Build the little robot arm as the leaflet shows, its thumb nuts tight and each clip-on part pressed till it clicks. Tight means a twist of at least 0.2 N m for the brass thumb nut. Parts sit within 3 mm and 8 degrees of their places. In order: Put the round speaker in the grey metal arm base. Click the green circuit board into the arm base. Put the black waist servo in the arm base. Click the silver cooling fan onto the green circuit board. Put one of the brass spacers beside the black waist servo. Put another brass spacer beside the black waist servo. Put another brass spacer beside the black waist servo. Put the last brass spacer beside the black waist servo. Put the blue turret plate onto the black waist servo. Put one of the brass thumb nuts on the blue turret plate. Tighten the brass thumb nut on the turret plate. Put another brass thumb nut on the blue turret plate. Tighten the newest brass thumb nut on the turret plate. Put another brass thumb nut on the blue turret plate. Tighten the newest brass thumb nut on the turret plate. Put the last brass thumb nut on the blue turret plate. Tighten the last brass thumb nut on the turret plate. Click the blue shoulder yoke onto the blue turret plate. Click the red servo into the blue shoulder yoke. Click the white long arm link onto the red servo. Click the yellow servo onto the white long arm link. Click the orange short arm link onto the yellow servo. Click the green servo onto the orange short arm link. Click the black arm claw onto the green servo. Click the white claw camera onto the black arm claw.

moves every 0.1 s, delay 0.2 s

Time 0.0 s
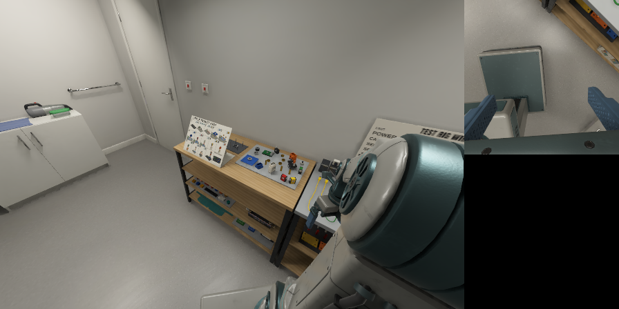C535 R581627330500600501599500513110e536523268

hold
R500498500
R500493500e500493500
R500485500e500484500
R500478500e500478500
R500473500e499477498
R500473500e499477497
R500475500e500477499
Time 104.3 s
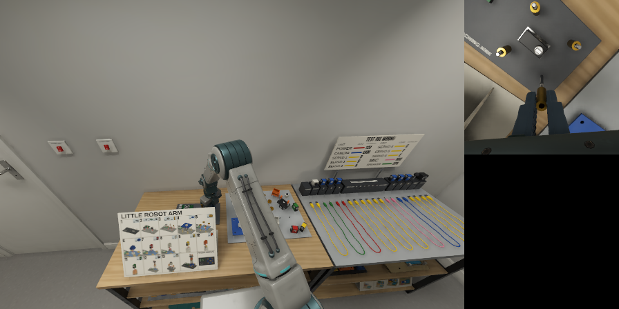C535 R470689388499600501568501573012e499563338

R500508500
R500507500
R500504500
R500502500
hold
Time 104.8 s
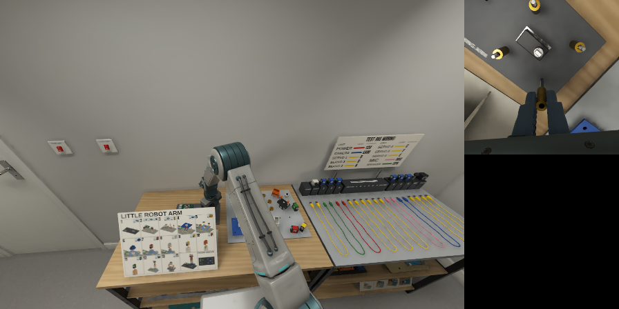C535 R470694388499600501568501573012e498566340

hold
R500509500
R500519500
R500525500
R500524500
R500518500
R501512500
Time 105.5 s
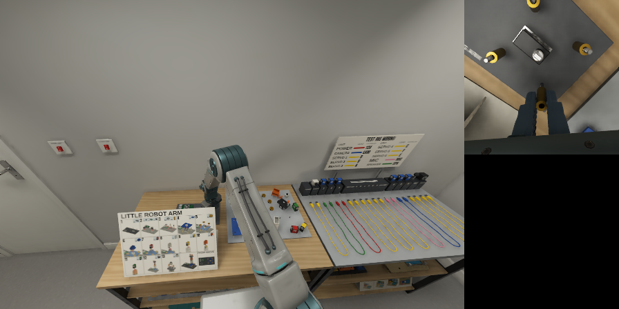C535 R470700388499600500568501573012e497571342

R501505500
R500502500
hold
hold
R500502500500500499510
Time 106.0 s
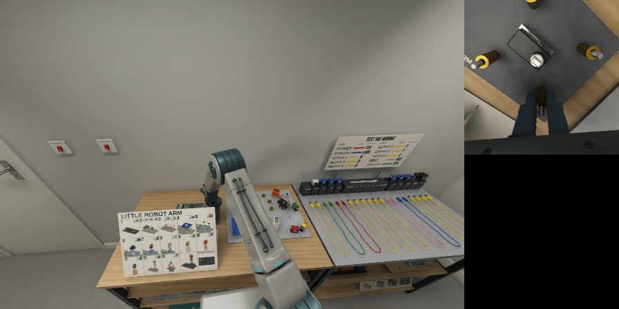C535 R470705388499600501568500573012e496574344

R500502500500500500509
hold
hold
R501494500
R500485500
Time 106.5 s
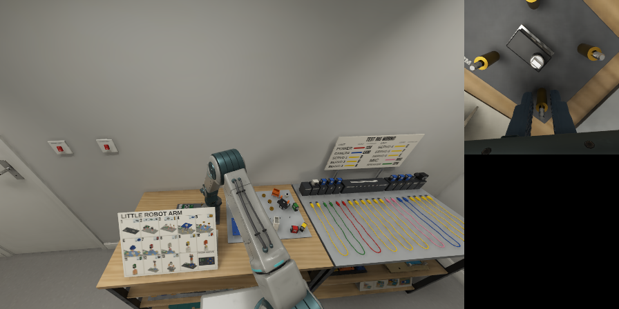C535 R470706388499600501568500573021e496575344

R500473500
R500462499e502474484
R504453499500501499500e506468480
R510448497500503499500e512464477
R522454493500506500524
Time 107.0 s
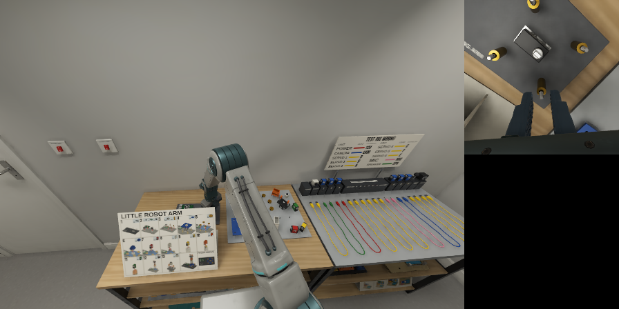C535 R470694388499600501568500573021e497568340

R536466489500509500500
R547483486499511500500
R552498484499513500500
R553510483499513500500
R553515483500513500500
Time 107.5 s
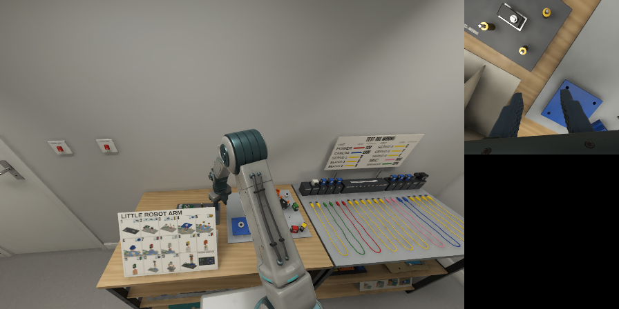C535 R486677383499600501577500563045e507552331

R547519485500511500500
R537525488500509499500
R524530492500506499500
R512529496
R505523499500501500500
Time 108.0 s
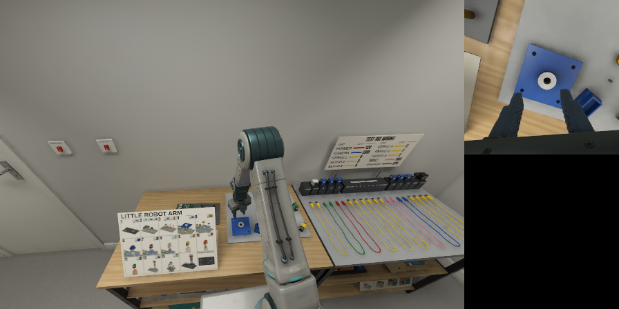C535 R509687376500600501588500547045e517550333

R501516500
R500509500
hold
hold
hold
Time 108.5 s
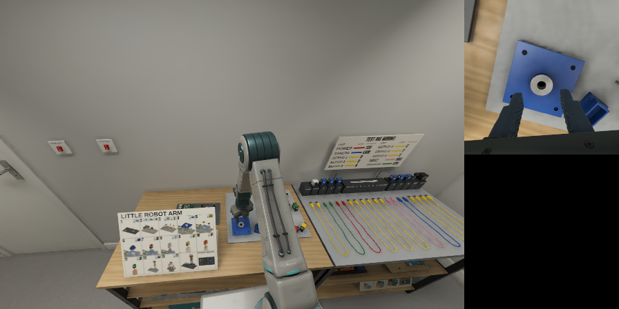C535 R511696376500600501589500546045e518557339

R500510500
R500519500
R500526500
R500525500
R500520499
R500513500
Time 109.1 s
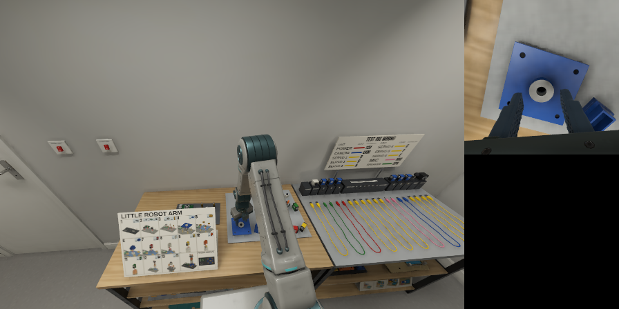C535 R511702376500600501589500546045e517562343

R500506500
hold
hold
R500500500500500500460
R500500500500500500460
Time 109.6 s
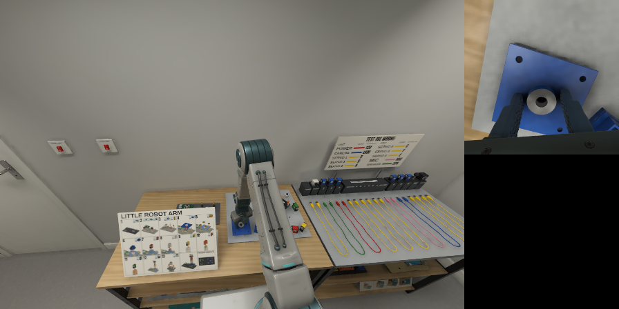C535 R511708376500600501589500546045e516566346

R500500500500500500469
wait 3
R500490500
R499479501
R496465506
R492458511500501500500
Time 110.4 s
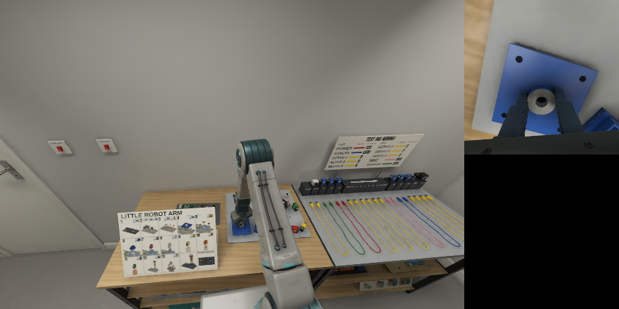C535 R511707376500600501589500546031e517566346

R484457522
R476462531
R467473536499501500500
R459484536
R452493531500501500500
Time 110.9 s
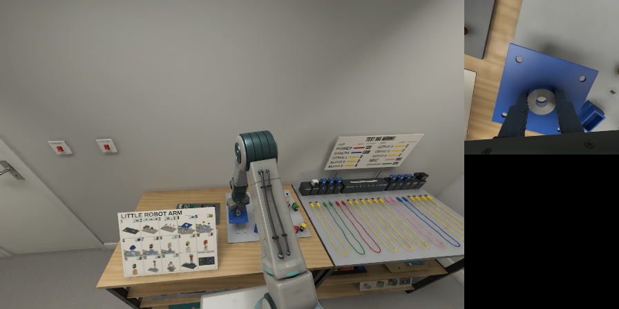C535 R505688384500600501589500545031e515555337

R448497525501501500500
R444499517
R444500509501501500500
R447502502
R455506497500501500500
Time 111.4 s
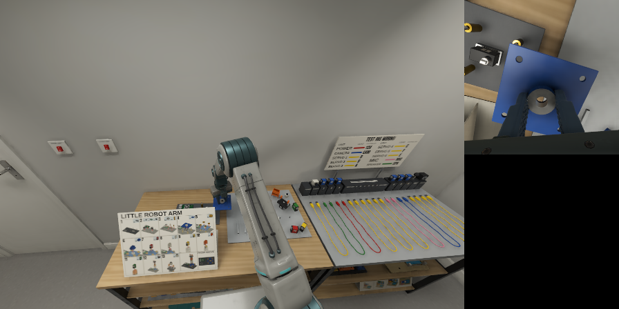C535 R480683397500600500590500543031e502563339

R469513496500501501500
R482519497
R493517499
R498512500
R500505500
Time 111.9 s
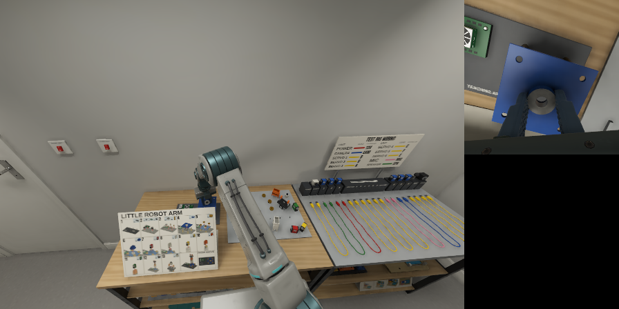C535 R461688397499600501591500542031e491570339

R501502500
hold
hold
R500503500
R500507500
R500509499
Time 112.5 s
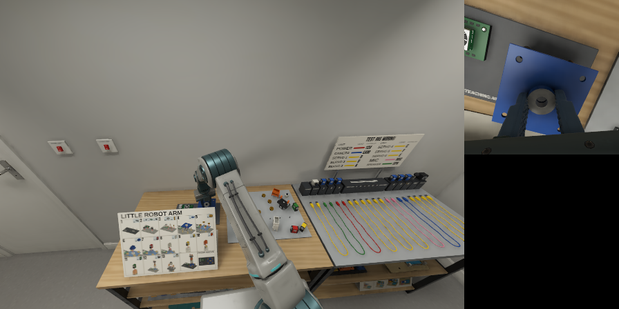C535 R460692397499600501591500542031e490573340

R501509500
R501511500
R501513500
R500511500
R500507500
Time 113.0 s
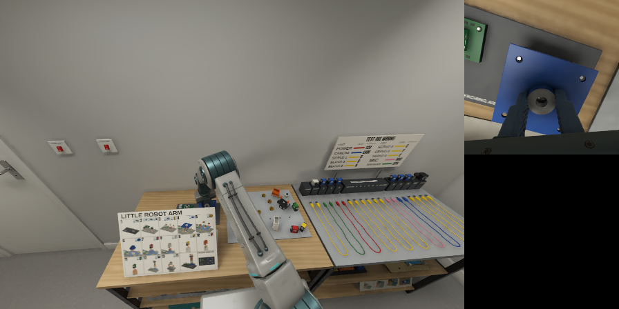C535 R460696397499600501591500542031e489575341

hold
hold
hold
R500501500500500500510
R500501500500500500509
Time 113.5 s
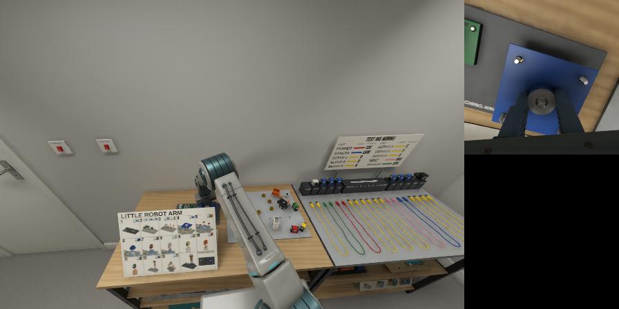C535 R460700397499600501591500542031e489578342

hold
hold
R500495500
R501487500
R506477500500499500500
R514471500500497500500e508478491
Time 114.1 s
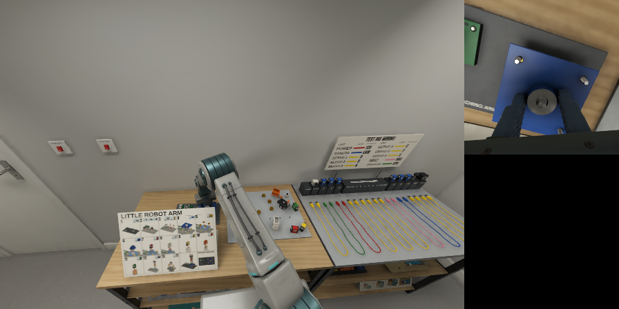C535 R460700396499600501591500542040e489578342

R527473500500494500497e516476493
R540483500500490500500e525479499
R551493500500487500500e533483505
R556498501500487500500e535487507
R556500500499487499500e536490507
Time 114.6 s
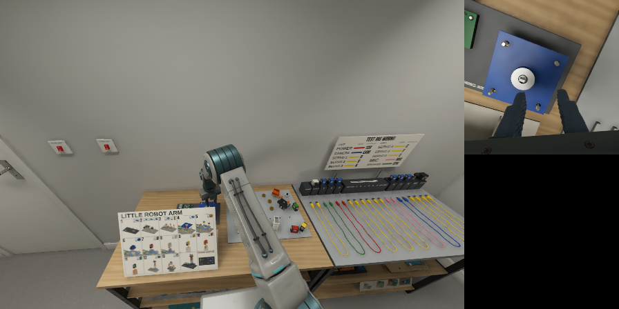C535 R470688397499600501587500549037e496567339

R555500500499487499500e536492506
R555500500500486500500e537492505
R555499501500486500500
R556499500500487500500
R555500500500487500500
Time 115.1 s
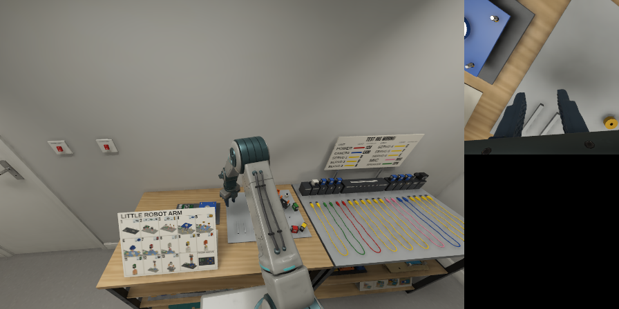C535 R498688397500600501573500568037e514562342

R556500501500487500500
R554500500500487500500
R550503501500488500500
R542510500500490500500
R530517500500493500500
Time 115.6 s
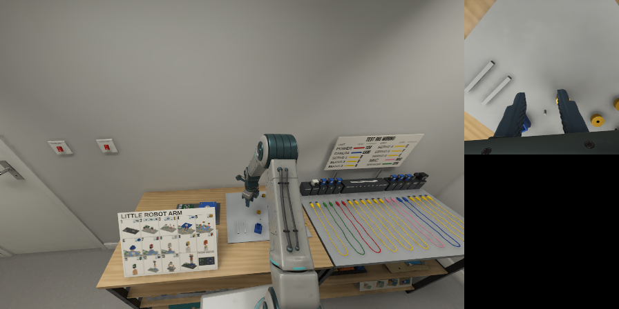C535 R526688398500600501555499583037e534560343

R515521500500496500500
R505520500
R501515500
R501508500
hold
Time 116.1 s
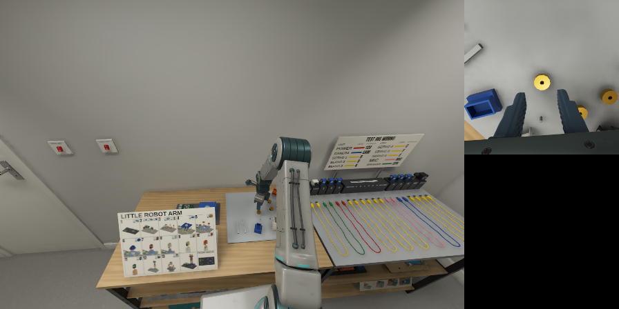C535 R539696398500600501545499589037e543565347

hold
hold
R499510500
R499520500
R499527500
R500525501
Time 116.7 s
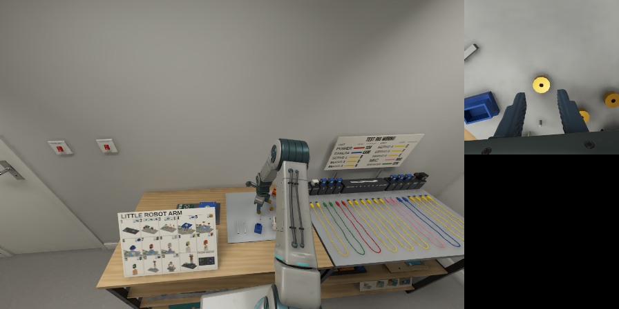C535 R539699399500600501546499589037e543568348

R500520500500499500500
R500513500
R500506500
hold
hold
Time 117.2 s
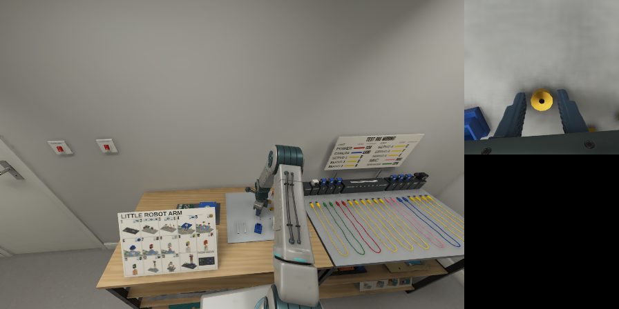C535 R539710399500600501545500589037e543576353

R500500500500500500463
hold
hold
hold
hold
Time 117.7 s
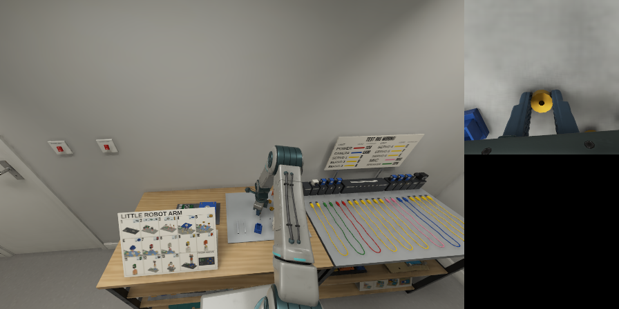C535 R539710399500600501545499589024e543576353

hold
R500490500
R497479500500498500500
R487470501500492500500
R474469502500484500500
R458475504500474500500
R448483505500467500500
R443489506499464500500
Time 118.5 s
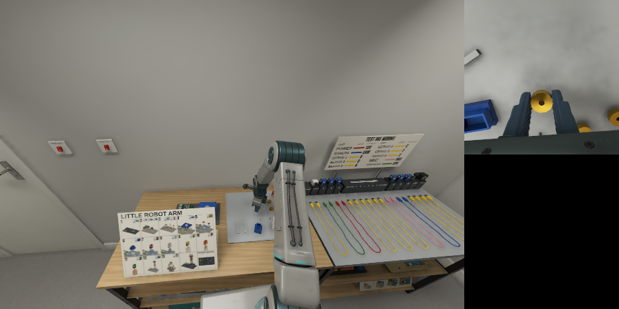C535 R534700399500600501535499594024e541569349

R442490506500463500500
R441491506500463500500
R441491506500463500500
R442491506500464500500
R442491505500464500500
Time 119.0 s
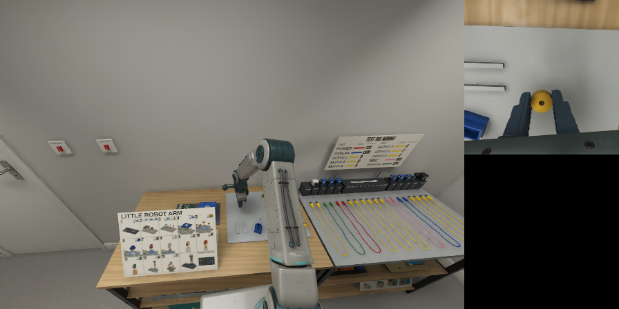C535 R506693401500600501474499597024e531568349

R441491505500463501500
R441491506500463501500
R442491506501463501500
R443491506501464500500
R448494505501467500500
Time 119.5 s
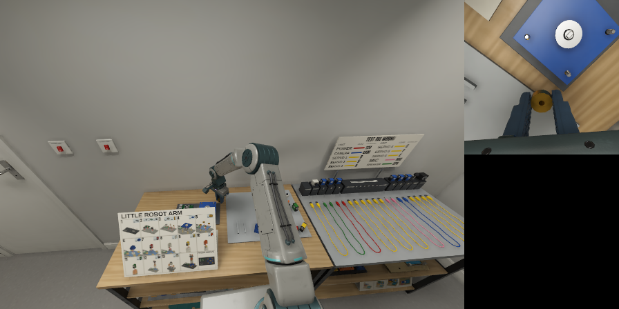C535 R476689404500600500421500561024e521574352

R455500504500472500500
R469509503500480500500
R481517502500488501500
R492518501
R497512500
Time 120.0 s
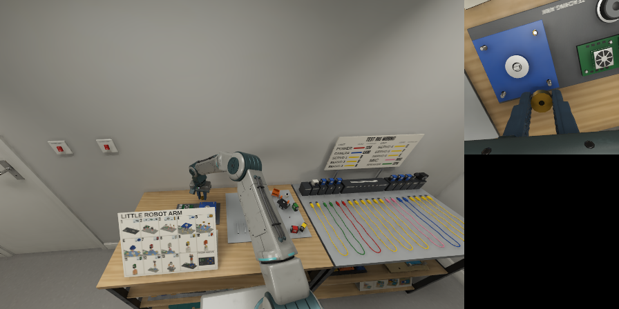C535 R452688405500600501401500513024e509584354

R500505500500500500500
hold
hold
hold
R501504499
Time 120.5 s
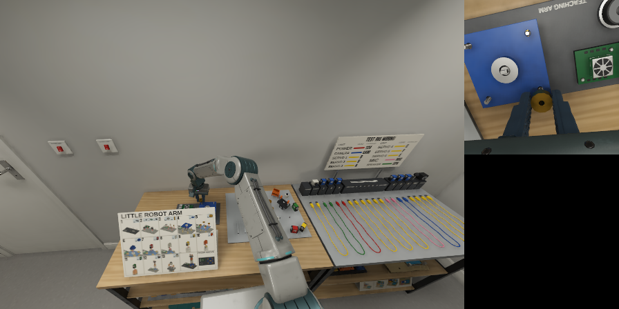C535 R450693406499600501400499508024e507589355

R501509499
R501511499
R500509500
R500508500
R500507500
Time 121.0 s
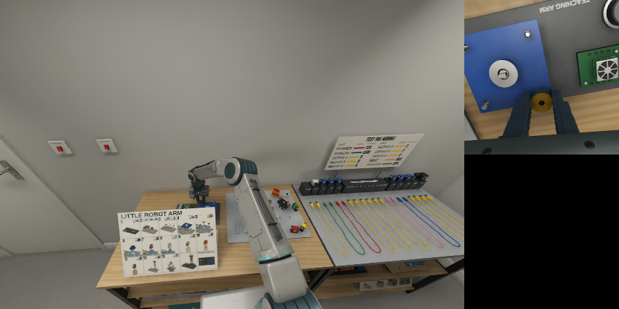C535 R450696405499600500400499508024e507591356

R500504500
hold
hold
R500503500500524499500
R500503500500549500500
R500502499500564500500
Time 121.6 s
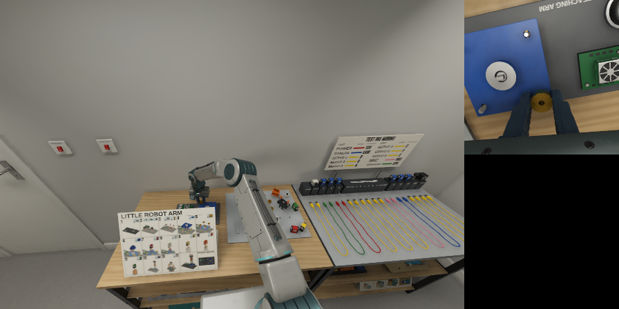C535 R450698406499600501400499508024e506592356

R501502499500565500500
R501502499500565500500
R501502499500565499500
R501502499500565499500
R501502499500565500500
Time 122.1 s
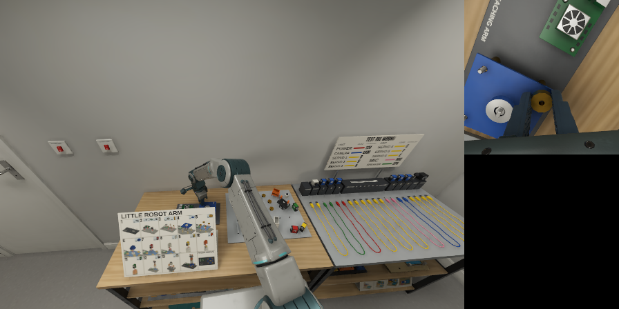C535 R450698406499600501452499588023e500589353

R501502499500565500500
R501502499500565500500
R501502499500565500500
R501502499500565500500
R501502499499565500500
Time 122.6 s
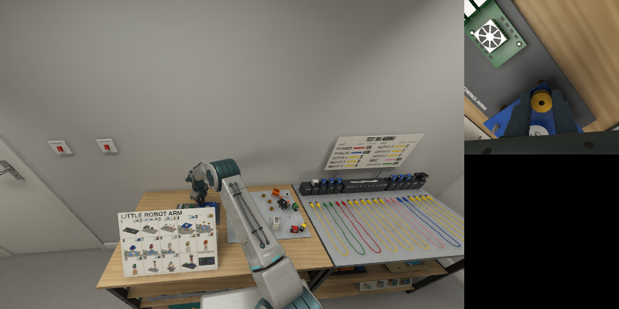C535 R450698406499600501558500581023e492587348

R501502499499565500500
R501502499500565500500
R501501499500565500500
R501501499500565500500
R501501499500565500500
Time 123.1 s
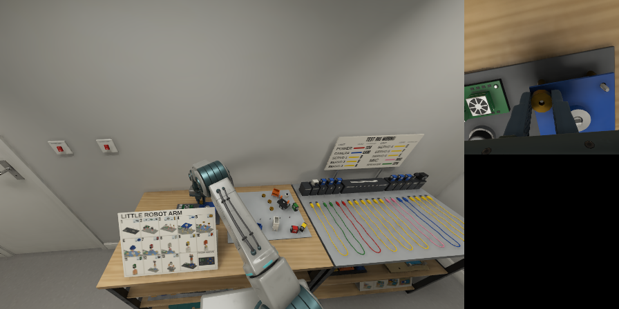C535 R450698406499600500598501482023e483587343

R501501499500565500500
R501501499500565500500
R501501499500564500500
R501501499500564500500
R501501499500564500500
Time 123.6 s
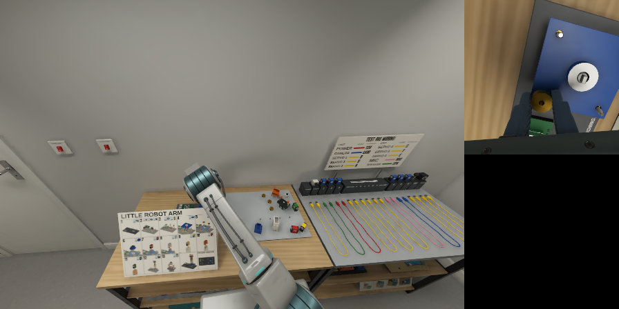C535 R450698406499600500526501403023e476589338

R501501500500561500500
R501501500500540500500
hold
hold
R501500500500500500500
